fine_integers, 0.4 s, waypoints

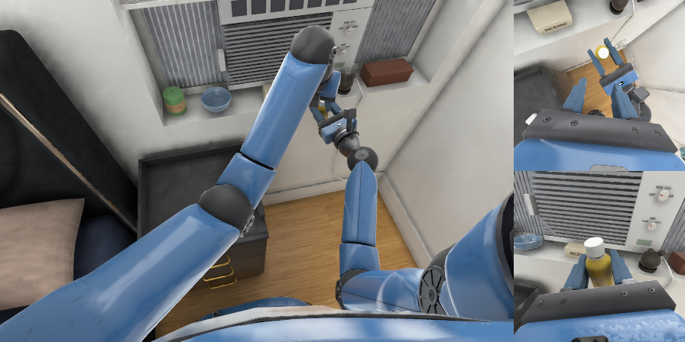R 653 -332 816, 99 15 -2, 15 -95 26, 40. L 568 -274 915, 31 -32 -90, -55 -83 11, 47. Camera 98 -14 1403, 53 -12 -84, -22 -98 0
65264,-33190,81605,21422,4549,21426,4046,56821,-27365,91456,27423,-7907,5752,4654

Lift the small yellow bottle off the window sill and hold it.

60935,-32134,81787,19873,6454,21902,3092,57004,-29484,89772,27443,-7886,5741,4654
